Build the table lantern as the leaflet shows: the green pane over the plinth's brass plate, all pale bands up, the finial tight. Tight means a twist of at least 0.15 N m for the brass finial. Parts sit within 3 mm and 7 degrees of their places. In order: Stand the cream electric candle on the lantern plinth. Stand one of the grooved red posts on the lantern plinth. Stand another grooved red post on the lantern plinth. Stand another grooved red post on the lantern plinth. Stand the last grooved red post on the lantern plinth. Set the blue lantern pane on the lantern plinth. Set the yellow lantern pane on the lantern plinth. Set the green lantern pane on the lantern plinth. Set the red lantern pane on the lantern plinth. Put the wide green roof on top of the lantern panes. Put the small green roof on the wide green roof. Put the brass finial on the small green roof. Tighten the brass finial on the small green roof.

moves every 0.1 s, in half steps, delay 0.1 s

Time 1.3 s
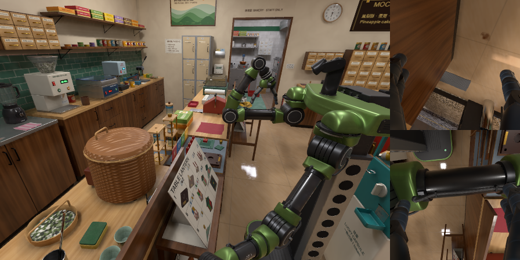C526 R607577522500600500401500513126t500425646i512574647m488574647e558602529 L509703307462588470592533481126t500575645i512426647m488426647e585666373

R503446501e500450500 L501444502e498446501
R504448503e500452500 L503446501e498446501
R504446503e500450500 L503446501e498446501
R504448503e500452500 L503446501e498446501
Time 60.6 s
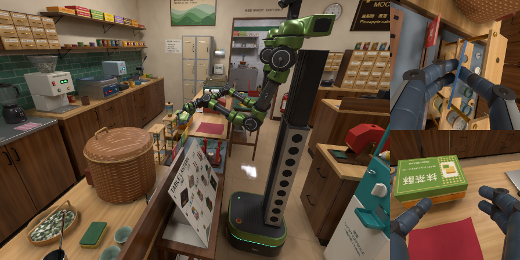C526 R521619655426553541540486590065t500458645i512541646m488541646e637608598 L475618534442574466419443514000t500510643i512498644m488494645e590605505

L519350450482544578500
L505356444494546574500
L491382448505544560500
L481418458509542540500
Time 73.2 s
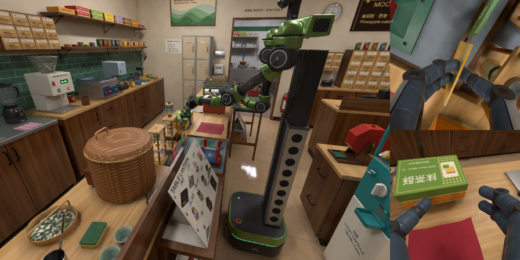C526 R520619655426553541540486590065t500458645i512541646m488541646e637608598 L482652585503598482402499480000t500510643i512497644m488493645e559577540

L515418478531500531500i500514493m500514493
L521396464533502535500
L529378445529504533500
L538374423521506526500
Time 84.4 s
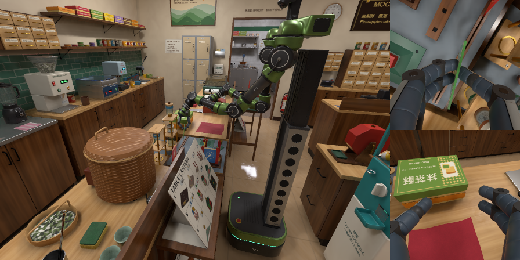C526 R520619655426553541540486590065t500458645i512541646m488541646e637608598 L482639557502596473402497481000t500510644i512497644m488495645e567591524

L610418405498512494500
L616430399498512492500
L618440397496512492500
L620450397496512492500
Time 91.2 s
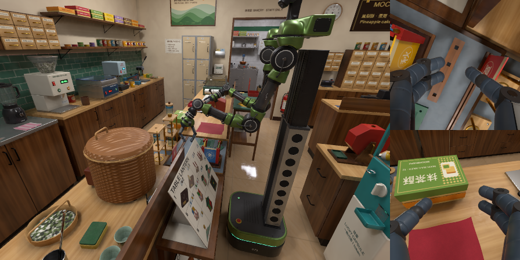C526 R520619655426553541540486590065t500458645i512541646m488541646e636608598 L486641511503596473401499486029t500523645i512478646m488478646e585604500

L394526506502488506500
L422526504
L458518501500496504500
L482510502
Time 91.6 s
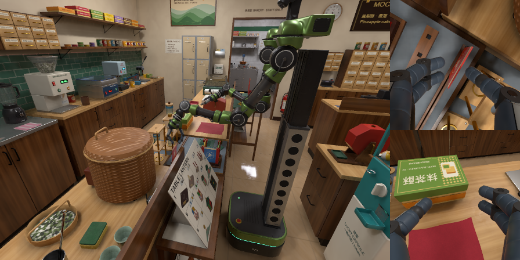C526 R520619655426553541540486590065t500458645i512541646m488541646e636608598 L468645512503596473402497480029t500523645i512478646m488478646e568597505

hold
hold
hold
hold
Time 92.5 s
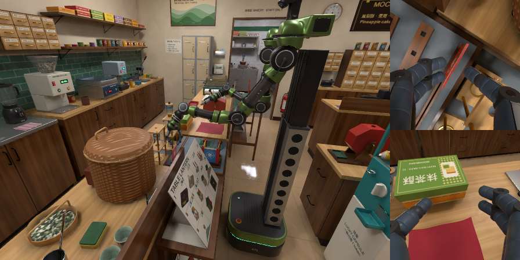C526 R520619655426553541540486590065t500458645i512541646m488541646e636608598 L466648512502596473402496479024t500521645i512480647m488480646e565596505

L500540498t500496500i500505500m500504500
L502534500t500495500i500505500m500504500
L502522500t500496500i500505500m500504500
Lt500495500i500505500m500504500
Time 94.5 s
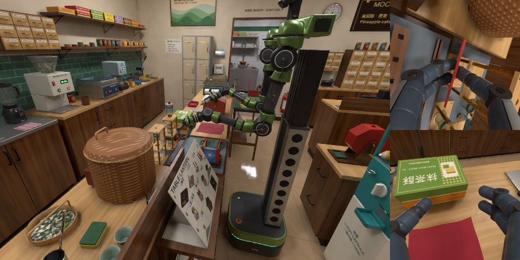C526 R521619655426552541540486590065t500458645i512541646m488541646e636608598 L478636513441577476420440504000t500507644i512495645m488491645e605608494

L600460512487580540500
L608462512487584530500
L610460515482584518500
L608462514470582503500
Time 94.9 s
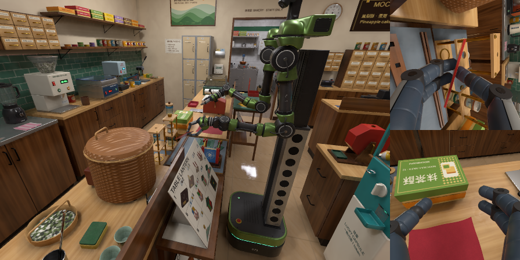C526 R520619655426553541540486590065t500458645i512541646m488541646e636608598 L492629515418557502448424539000t500507644i512495645m488491645e631605487

L604468516458580489500
L598476516445576475500
L594480514435572465500
L588482510425566456500
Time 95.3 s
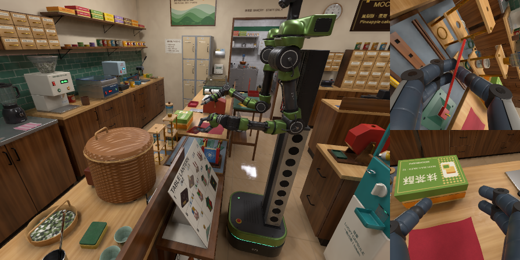C526 R521619655426553541540486590065t500458645i512541646m488541646e636608598 L509622519425560527473435571000t500507644i512495645m488491645e642602493

L582484508423558452500
L576488506421546450500
L566492506427536454500
L552496505439526461500
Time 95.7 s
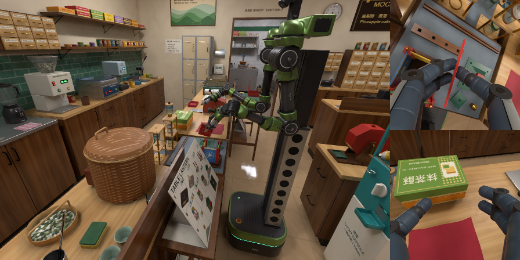C526 R520619655426553541540486590065t500458645i512541646m488541646e636608598 L523620521451585518492476597000t500507644i512495645m488491645e634605491

L536500505457516471500t500481490i500517491
L520500502474508481500
hold
L506500498496502496500
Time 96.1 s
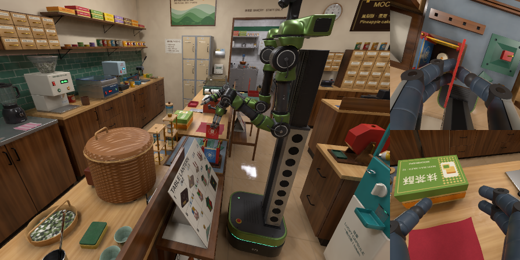C526 R520619655426553541540486590065t500458645i512541646m488541646e636608598 L530620522468595496502505600000t500507644i512495645m488491645e622607489

L504500498
hold
hold
L500504502
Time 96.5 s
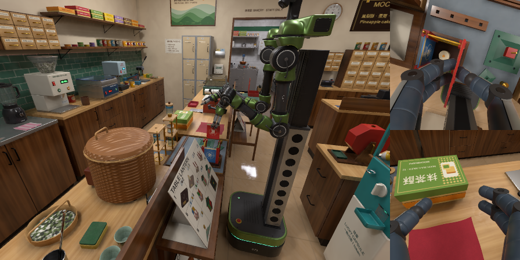C526 R520619655426553541540486590065t500458645i512541646m488541646e636608598 L531620521470595495503506600000t500507644i512495645m488491645e621607489

L502510502
L502516502
L502518500
L502520500
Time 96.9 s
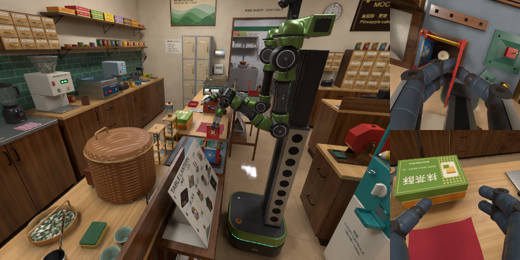C526 R520619655426553541540486590065t500458645i512541646m488541646e636608598 L531622522470595495503506600000t500507644i512495645m488491645e622607489

L502522500
L502524500
L504522498
L502514498
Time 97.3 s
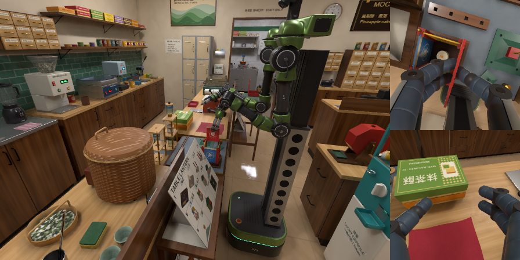C526 R520619655426553541540486590065t500458645i512541646m488541646e636608598 L531626522470595495503507600000t500507644i512495645m488491645e623607489

hold
L502502500t500482491i500518490
hold
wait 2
L502514498502500500500
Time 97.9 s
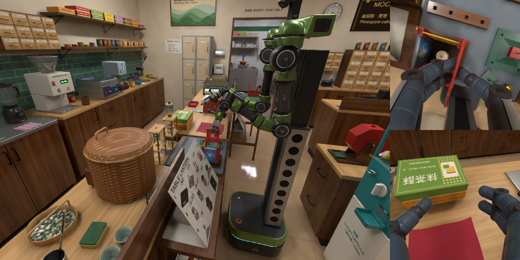C526 R520619655426553541540486590065t500458645i512541646m488541646e636608598 L531627522470595495503506600000t500507644i512495645m488491645e624607488

L502530496
L502558496
L502578498
L504594498
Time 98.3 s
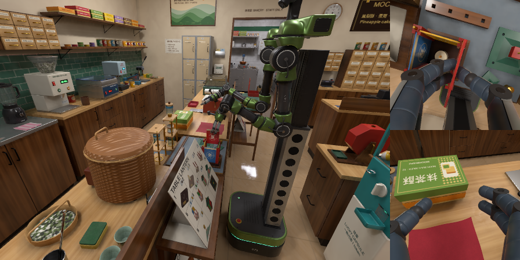C526 R520619655426553541540486590065t500458645i512541646m488541646e636608598 L531632522470595495503506600000t500507644i512495645m488491645e626606488

L502596498
L504580498
L502558498
L502534500
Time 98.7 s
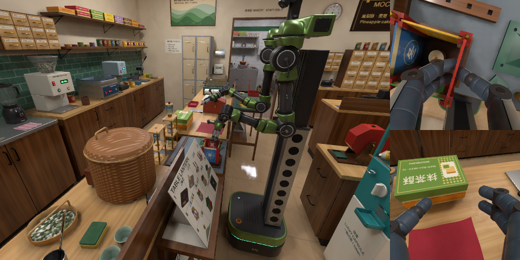C526 R520619655426553541540486590065t500458645i512541646m488541646e636608598 L531647522470595495503506600000t500507644i512495645m488491645e630606487

L502520500
hold
hold
L502502498
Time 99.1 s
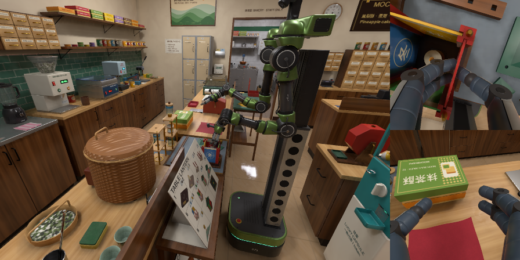C526 R520619655426553541540486590065t500458645i512541646m488541646e636608598 L531652522470595495503506600000t500507644i512495645m488491645e631605487

L502502498
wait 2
Lt500491496i500509496m500508497
Lt500499500i500501500m500501500
Lt500501500i500499500m500499500
Lt500503500i500497500m500497500
Lt500503500i500497500m500496500
Lt500509500i500490500m500491500
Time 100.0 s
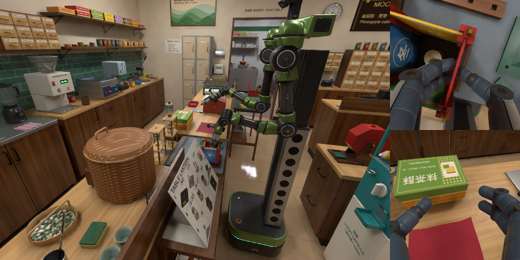C526 R520619655426553541540486590065t500458645i512541646m488541646e636608598 L531652522470595495503506600003t500510644i512493645m488488646e631605487

Lt500517501i500481501m500484501
Lt500523501i500475501m500477501
Lt500523501i500475501m500478501
Lm500486500
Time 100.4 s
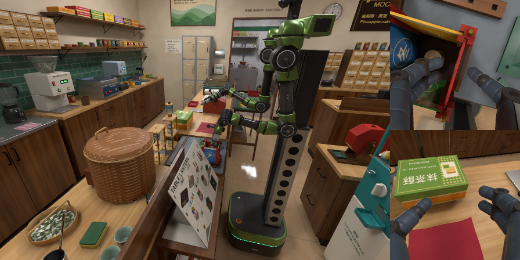C526 R520619655426553541540486590065t500458645i512541646m488541646e636608598 L531652522470595495503506600043t500530646i512472647m488469647e631605487

hold
hold
hold
hold
L502488500t500501500
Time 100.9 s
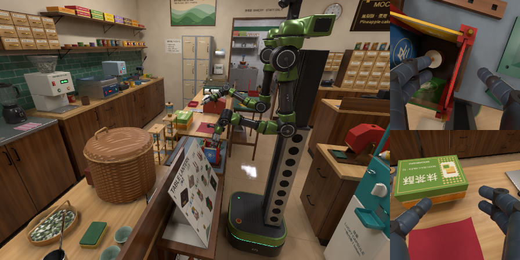C526 R520619655426553541540486590065t500458645i512541646m488541646e636608598 L531652522470595495503506600065t500541646i512459647m488460647e631605487

L502466500
L498440504
L490422510500502496500
L465424527500508486500
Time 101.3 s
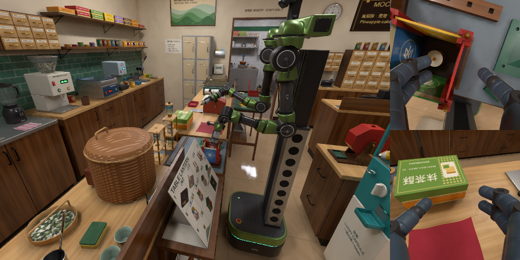C526 R520619655426553541540486590065t500458645i512541646m488541646e636608598 L530646522470595496503506600065t500542646i512459647m488460647e630606487

L433440552501516474500
L406474572501522464500
L396514580499524460500
L408552572499522464500
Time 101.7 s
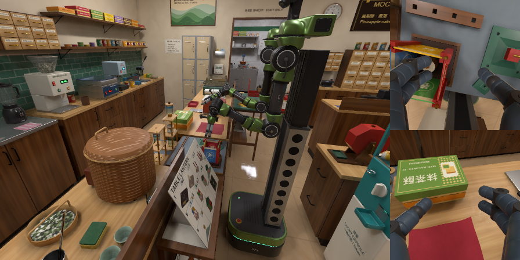C526 R521619655426553541540486590065t500458645i512541646m488541646e636608598 L520638531483599498512504599066t500542646i512459647m488460647e611608492

L431578554501516474500
L459586535500510484500
L482578518502506492500
L496558506
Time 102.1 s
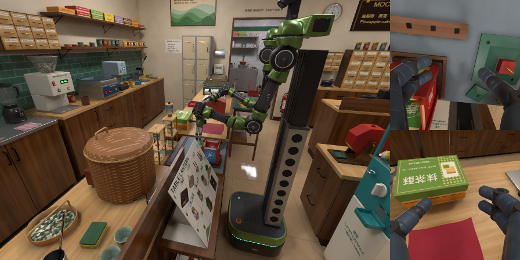C526 R520619655426553541540486590065t500458645i512541646m488541646e636608598 L508650540499600498522502598066t500542646i512459647m488460647e589605498

L500532502
hold
L500504500
hold
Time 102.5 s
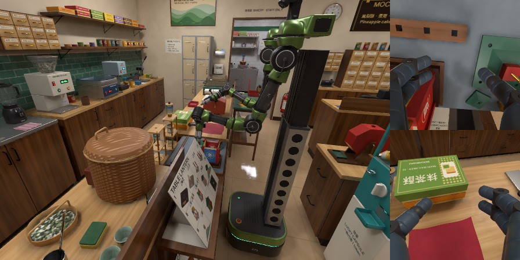C526 R520619655426553541540486590065t500458645i512541646m488541646e636608598 L508656540499600499523501597066t500542646i512459647m488460647e587605499

hold
hold
B498492500
B494478500
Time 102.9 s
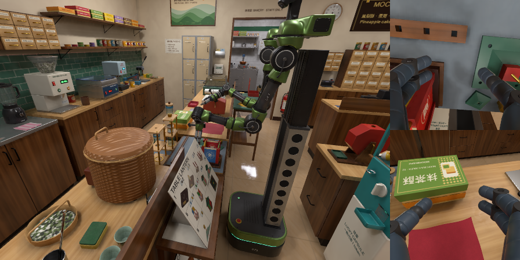C526 R520619655426553541540486590065t500458645i512541646m488541646e636608598 L508656540499600499523501597066t500542646i512459647m488460647e587605499

B490462501
B488452501
B487447500
B488449500
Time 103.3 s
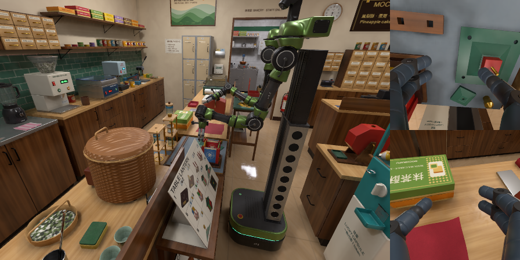C526 R528619669426552541540486590065t500458645i512541646m488541646e643608610 L515656554499600499522501597066t500542646i512459647m488460647e594605511

B490458500
B493473501
hold
hold
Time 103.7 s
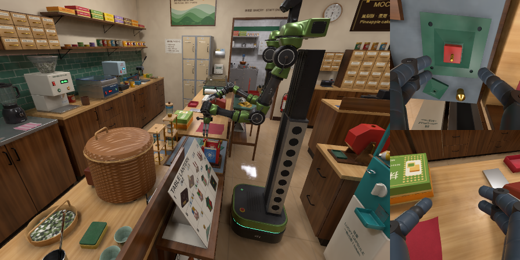C526 R535620686425553541540487591065t500458645i512541646m488541646e651608626 L523656571499600498522502597066t500542646i512459647m488460647e601605527

hold
hold
hold
hold
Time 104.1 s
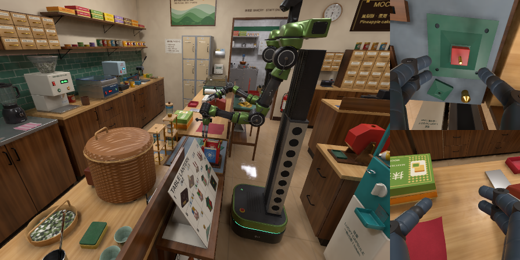C526 R534619682426553541540486590065t500458645i512541646m488541646e651608626 L522657567499600499522501597066t500542646i512459647m488460647e602605527

hold
hold
hold
hold
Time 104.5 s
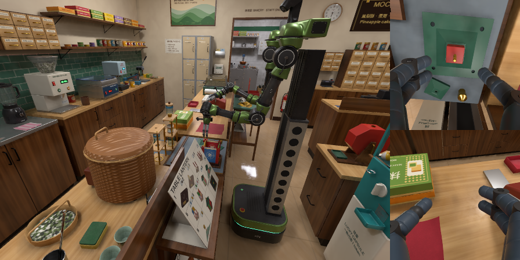C526 R535619684426553541540486591065t500458645i512541646m488541646e651608626 L523656569499600498522502597066t500542646i512459647m488460647e602605527

hold
hold
hold
L502522504t500495500i500505500m500505500
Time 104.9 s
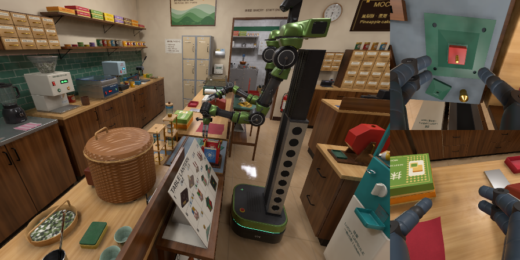C526 R534619683426553541540486590065t500458645i512541646m488541646e651608626 L522656568499600499522501597066t500542646i512459647m488460647e602605527

L498546504
L498564504t500495500i500505500m500505500
L496564502500500500500t500495500i500505500m500505500
L500556502t500495500i500505500m500505500
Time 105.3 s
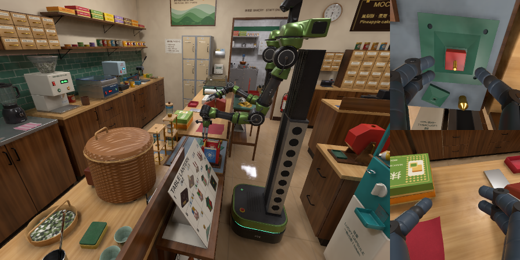C526 R535619683426553541540486591065t500458645i512541646m488541646e651608626 L522663569500600499522501597056t500537646i512464647m488464647e601605527

L500544500t500495500i500505500m500505500
L502526500t500494500i500505500m500506500
L502512500t500494500i500505500m500506500
Lt500494500i500505500m500506500
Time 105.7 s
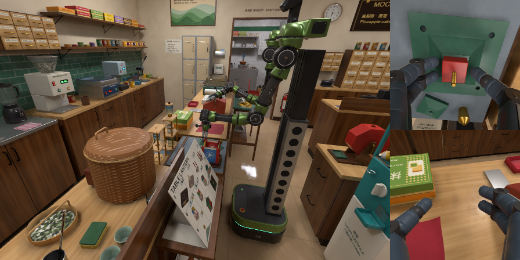C526 R534619683426553541540486591065t500458645i512541646m488541646e651608626 L522670569500600498522502597043t500530646i512470647m488471647e600605528

Lt500494500i500505500m500506500
Lt500494500i500505500m500506500
Lt500494500i500505500m500501500
Lt500498499i500501499m500502499
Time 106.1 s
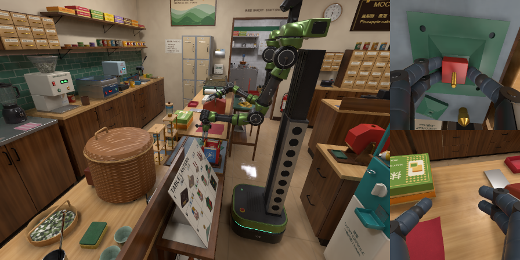C526 R534619683426553541540486591065t500458645i512541646m488541646e651608626 L522671569499600499522502597031t500524646i512475647m488475647e600605528

Lt500490496i500507498m500509497
Lt500481492i500514495m500517494
L502494498t500475489i500520493m500522492
L502470498m500521493
L502442496500498500500t500477490
L502402486500490500500
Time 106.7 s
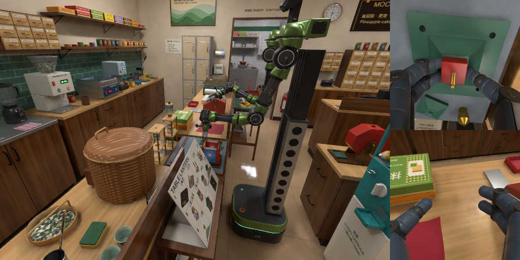C526 R534619683426553541540486591065t500458645i512541646m488541646e651608626 L522670569500600498522502597028t500521645i512476646m488476646e600605528

L505376470500478500500
L507360444498458500500
L510360418498438498500
L515372394498420498500
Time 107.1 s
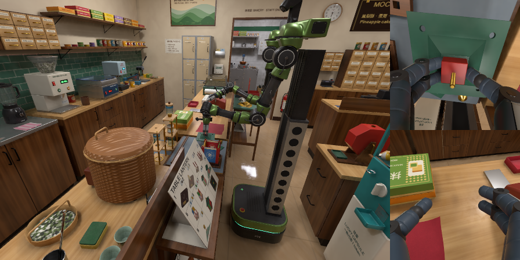C526 R534619683426553541540486591065t500458645i512541646m488541646e651608626 L522652565499600498512502599028t500521644i512476646m488476646e603606526

L515384376500406498500
L518404364498398498500
L516420358498392498500
L516440356498390498500
